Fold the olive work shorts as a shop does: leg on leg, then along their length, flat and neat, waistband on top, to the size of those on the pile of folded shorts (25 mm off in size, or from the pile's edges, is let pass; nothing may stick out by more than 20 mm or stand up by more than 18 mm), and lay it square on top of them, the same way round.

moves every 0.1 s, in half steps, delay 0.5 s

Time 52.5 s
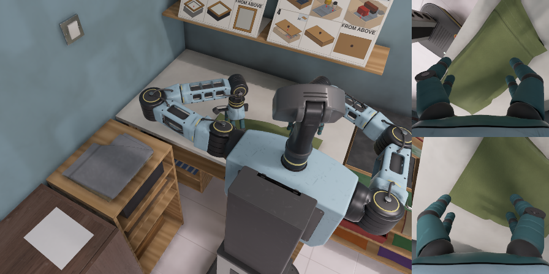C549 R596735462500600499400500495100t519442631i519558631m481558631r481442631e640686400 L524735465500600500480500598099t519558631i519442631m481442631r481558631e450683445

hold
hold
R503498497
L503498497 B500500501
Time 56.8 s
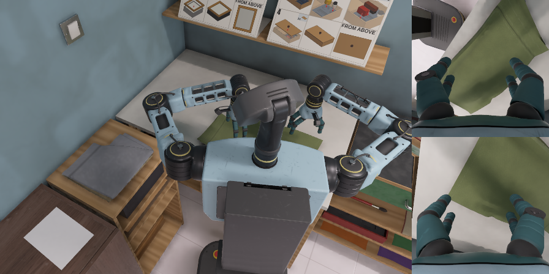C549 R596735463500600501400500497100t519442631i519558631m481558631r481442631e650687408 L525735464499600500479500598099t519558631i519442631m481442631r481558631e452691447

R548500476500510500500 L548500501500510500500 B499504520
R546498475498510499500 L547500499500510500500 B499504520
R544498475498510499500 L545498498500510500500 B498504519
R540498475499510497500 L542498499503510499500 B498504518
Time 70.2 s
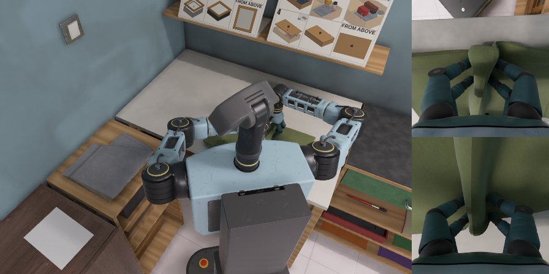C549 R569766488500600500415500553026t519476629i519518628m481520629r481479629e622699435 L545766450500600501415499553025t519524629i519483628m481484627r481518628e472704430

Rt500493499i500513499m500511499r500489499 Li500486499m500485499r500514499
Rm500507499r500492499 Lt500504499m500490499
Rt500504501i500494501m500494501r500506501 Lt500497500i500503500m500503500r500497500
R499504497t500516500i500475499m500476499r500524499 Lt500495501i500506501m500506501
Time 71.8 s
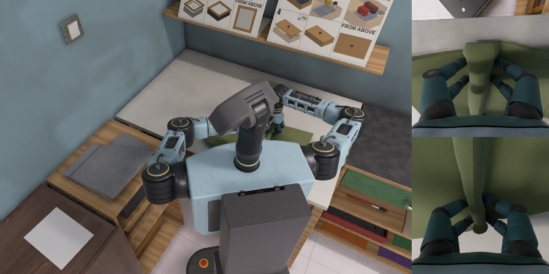C549 R569766488500600500415500553012t519483629i519511628m481513628r481487629e622699435 L545766450500600500415500553030t519526629i519480628m481480628r481520628e472704430

Rt500483500i500521501m500520501r500480501 Lt500513502i500482502m500482502r500519502
Rt500488500i500517500m500515500r500484500 Lt500510501i500485501m500485501r500515501
R499504497t500492499i500513499m500511499r500487499 Lt500507500i500488500m500488500r500512500
Rt500495500m500508499 Li500491500m500491500
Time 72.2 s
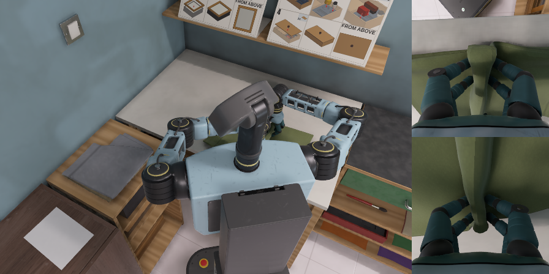C549 R569766488500600500415500553028t519476631i519520630m481522630r481478630e622699435 L545766450500600501415500553034t519527630i519477629m481477629r481523629e472704430

Rt500503500i500495500m500495500r500505500 Lt500498500i500504500m500504500r500496500
Rt500515499i500477498m500478498r500523498 L499506497t500487499i500521498m500521498r500479498
R501504498t500524497i500464493m500465493r500535493 Lt500478496i500534492m500534492r500466492
Rt500525494i500464489m500464489r500537489 Lt500475494i500536489m500537489r500464489
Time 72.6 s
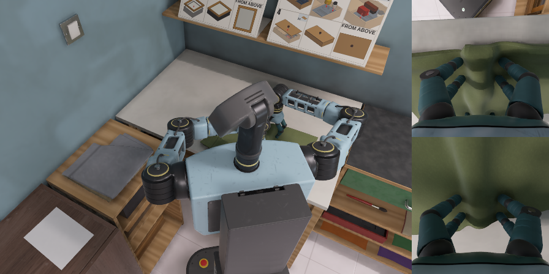C549 R569766488500600500415500553066t519459631i519540631m481541631r481460631e622699435 L545766450500600500415500553063t519540631i519461631m481461631r481540631e472704430

Rt500516497i500478494m500478494r500523494 Lt500483496i500522493m500523493r500477493
Rt500507500i500494500m500492499r500508499 Lt500492499i500507499m500508499r500492499
Rt500501502i500502503m500498502r500503501 Lt500497502i500500503m500501502r500497502
Rt500500502i500503503m500500502r500501501 Lt500499502i500498503m500499502r500500502
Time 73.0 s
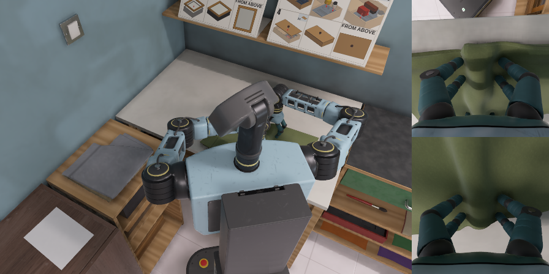C549 R569766488500600500415500553037t519471630i519524629m481525629r481475629e622699435 L545766450500600500415500553038t519530630i519475629m481475630r481526630e472704430

R498502499i500504503m500501502r500500502 L499502497t500500501i500498502m500498502r500501501
Rt500499502i500504503m500502502r500499502 Lt500500501i500498502m500498502r500501501
Li500498502m500498502r500502502
Ri500503502r500499501 Lt500501501i500497502m500498502
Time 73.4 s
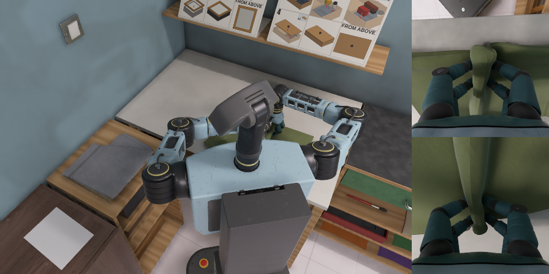C549 R569766488500600500415500553009t519484628i519509626m481513627r481488627e622699435 L545766450500600501415500553013t519518628i519489627m481489627r481513628e472704430

Rm500501501 Lr500502501
Rt500501500i500500501m500499500r500501500 Lt500499500i500500501m500501500r500499500
Rt500506498i500491497m500490497r500509497 Lt500492498i500510496m500511496r500490496
R499502497t500513495i500481492m500480492r500519492 Lt500485494i500521490m500521490r500479490
Rt500517493i500477488m500476488r500524488 L497504497t500480491i500528484m500528485r500472485
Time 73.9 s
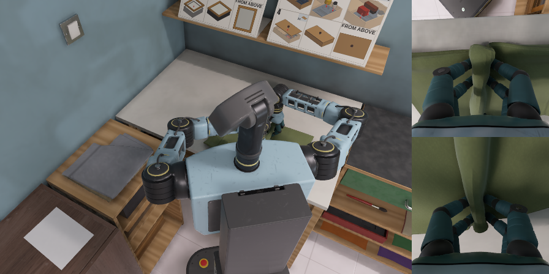C549 R569766488500600500415500553014t519483630i519514630m481515630r481486630e622699435 L545766450500600501415500553017t519518630i519486630m481486630r481515630e472704430

Rt500516493i500477487m500475486r500525486
R501502498t500517492i500476486m500474485r500525485
Rt500517492i500475485m500473484r500525485 Lt500483492r500473485
R501500498
Rr500526485
R500502500
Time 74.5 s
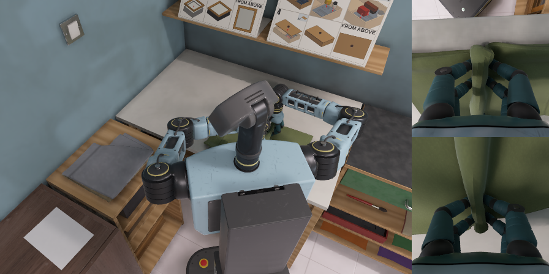C549 R569766488500600500415500553004t519488629i519508628m481511629r481491629e622699435 L545766450500600501415500553007t518514629i519490629m481490628r481512629e472704430

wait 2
R501498498 L499498497
R501492498 L499494497
R501484498 L499486497
R499476497 L499478497
R499468497502500501500 L499470497
R497464497 L499466497501500503500
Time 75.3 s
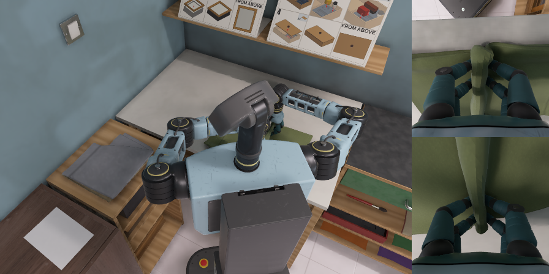C549 R569765488500600500415500553003t519489629i519508628m481511629r481492629e622698435 L545766450500600501415500553007t518514629i519491628m481491628r481512629e472704430

R499464497 L499464497m500525486
R499464497501500503500 L499462496
R499462497 L499462497501500503500
R499462497 L499462497t500483493r500472484
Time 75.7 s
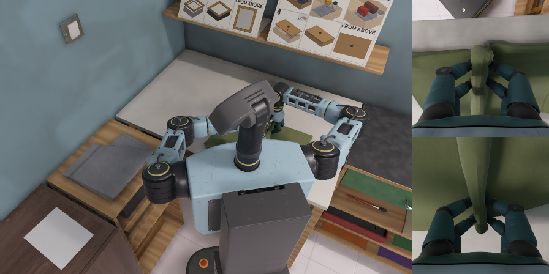C549 R569761488499600501415499553003t519489629i519509629m481511629r481492629e623697434 L545762450500600500415500553006t518513628i519491628m481491628r481512629e471703431

R498462499 L499464497
R499464497502500501500 L499462497i500524486
R499462497 L499464497501500503500t500483492i500525485m500525485
R499462497 L499462497
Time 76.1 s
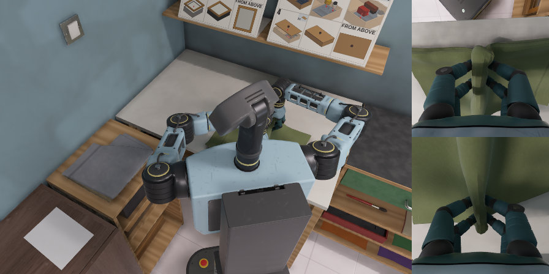C549 R569756488498600501415498553003t519489629i519509629m481511629r481492629e624695434 L545756450499600501415498553005t518513628i519491628m481491628r481513629e472700431

R499462497501500503500 L499462497501500503500
R499464497 L499464497
R499466497 L499468497
R499468497 L499470497
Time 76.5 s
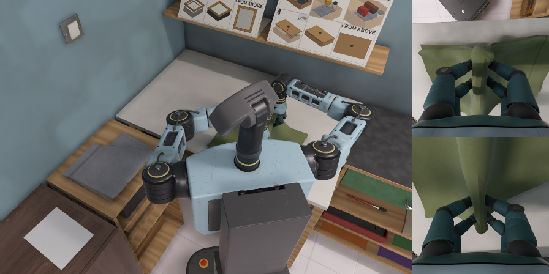C549 R569749488498600502415497553003t519489629i519509629m481511629r481492629e625694433 L545750450498600501415497553005t518513629i519491628m481491628r481513630e472697432

R499476497 L497476497501500503500
R497482497 L497482497
L499488497
hold
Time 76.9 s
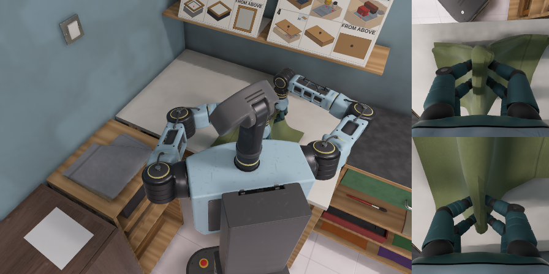C549 R569743488497600503416496553003t519489629i519509629m481511629r481492629e626692433 L546743450497600502415496553005t518513629i519491628m481491628r481513630e473694432

hold
hold
R499492497502500501500 L499494497
R499486497 L499488497
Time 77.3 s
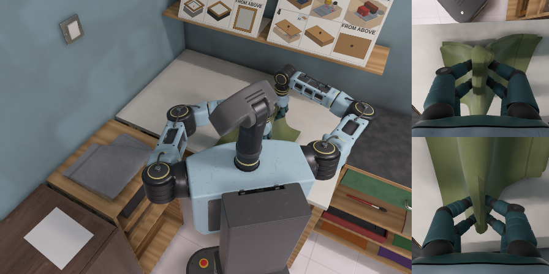C549 R569740488497600503416496553003t519489629i519509629m481511629r481492629e626691433 L545740450495600502415495553005t518513629i519491628m481491628r481513630e473692432

R499478497501500503500 L497480497502500501500
R499472497501498503500 L497472497501500503500e504476501
R497464497503498503500 L497464497501500503500e506464502
R496458499503500503500 L497458497503500503500e504458501
R496452499503500505500e500492500 L496454499503500503500e504454499
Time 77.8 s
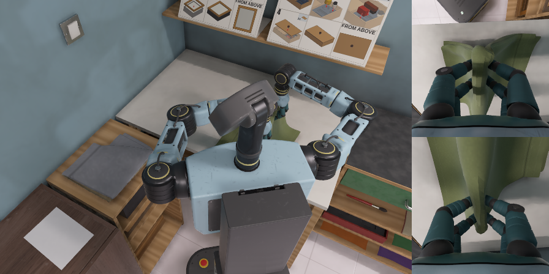C549 R569739488496600503416495553003t519489629i519509629m481511629r481492629e626691433 L546739450495600502415495553005t518513629i519491628m481492628r481513630e473691433

R496450499503500505500e500480500 L496452499503500503500e503446497
R496450499503500505500 L494450498503500505500e506444496
R496450499503500505500 L494450498e508446494
R494450498503500505500 L492450499503498505500e504454493
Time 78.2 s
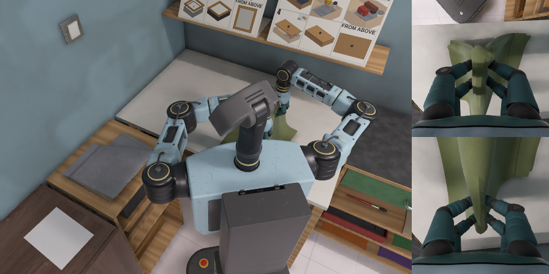C549 R569732488494600505415492553003t519489629i519509629m481511629r481492629e626689433 L545732450494600504416493553005t518513629i519491628m481492628r481513630e474686433

R494450498 L492450499503498503500r500471483e504456493
R492450499503500503500i500474484 L492452499503500503500e505454491
R492450499503500505500 L492452499503500505500e504456489
R492450499504500506500 L492452499504500506500e509452486
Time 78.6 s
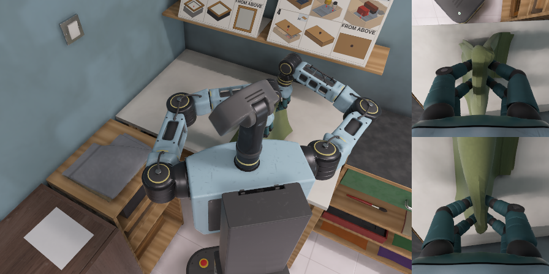C549 R569725488491599506416489553003t519489629i519509629m481511629r481492629e627686433 L545725450491599505416490553005t518513629i519491628m481492628r481513630e474677432

R492452499504500506500 L492450499504500506500e508452484
R489452501504500506500 L489452501504500506500e507458485
R487452502504500508500 L487452502504500508500e506458483
R484452503504500508500 L484452503504500508500e506456481
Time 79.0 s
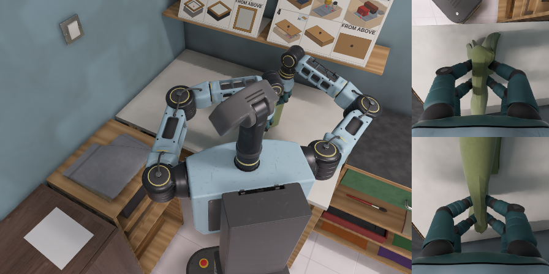C549 R568716489488599507416486552003t519489629i519509629m481511629r481492629e626683433 L543717451489599507416487552005t518513629i519491628m481492628r481513630e475668431

R484452503504500508500 L484452503506500508500e506460481
R484452503506500506500 L484454503506500508500e507460479
R484456503506500506500 L482456504e503462480
R484462503504500506500 L482462504504500506500e501468484
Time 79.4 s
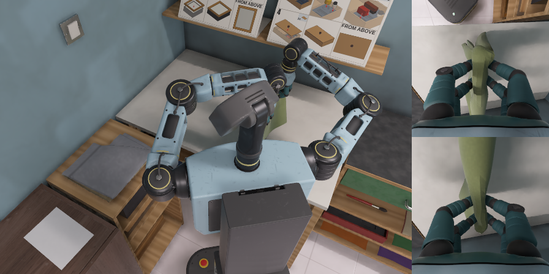C549 R566708489485598510417482552003t519489629i519509629m481511629r481492629e625681434 L542708452485598509416483552005t518513629i519491628m481492628r481513630e476660428

R486466504503500505500 L484466503e502478488
R487474502503500503500 L489474502503500505500e504484489
R491480501 L491482501e506486489
L494488498
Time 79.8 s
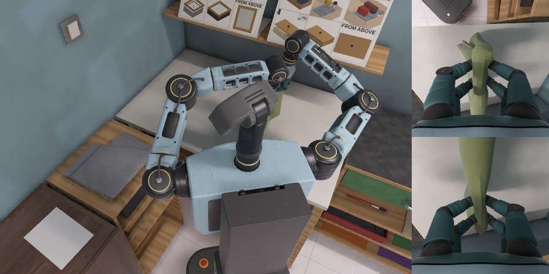C549 R563700490480597512418477552003t519489628i519509629m481511629r481492629e623679435 L539700453481597512417478552005t518513629i519492628m481492628r481513630e476653425

hold
Rm500472484
R497498497
hold
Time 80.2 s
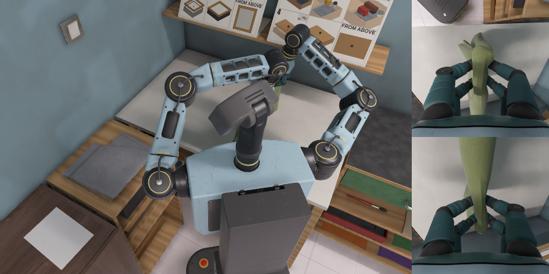C549 R561695491478597514418474551003t519489628i519509629m481511629r481492629e622677437 L537695454479597513418475551005t518513629i519492628m481492628r481513630e476649422

hold
Rr500526484
hold
hold
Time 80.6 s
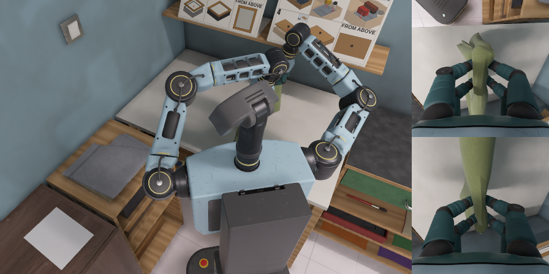C549 R561695492478597514418474551003t519489628i519509629m481511630r481492629e622677437 L537695454478597513418474551005t518513629i519492628m481492628r481513630e476648422

hold
hold
hold
hold
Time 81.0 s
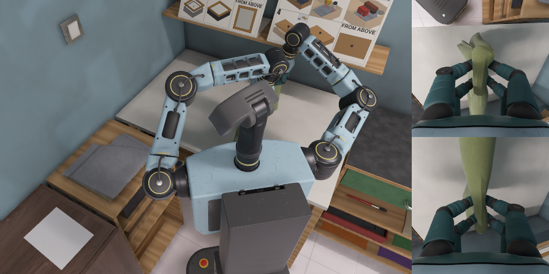C549 R561695492478597514418474551003t519489628i519509629m481511630r481492629e622677437 L537695454478597513418474551005t518513629i519492628m481492628r481513630e476648422

hold
hold
hold
hold
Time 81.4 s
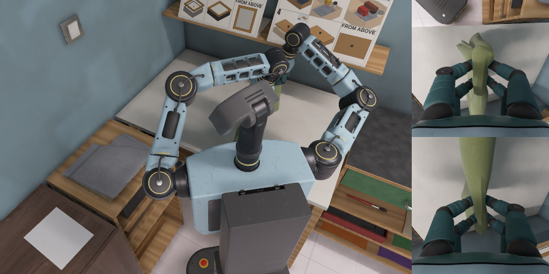C549 R561695492478597514418474551003t519489628i519509629m481511630r481492629e622677437 L537695454478597513418474551005t518513629i519492628m481492628r481513630e476648422

hold
hold
hold
hold
